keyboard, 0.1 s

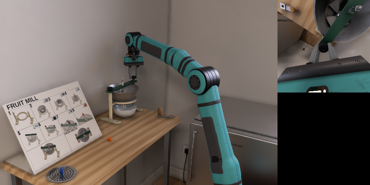R -26 479 1757, 0 100 0, -97 0 -26, 28. Camera 689, 0 31 95, 100 -1 0

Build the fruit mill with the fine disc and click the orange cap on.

> f1 x28
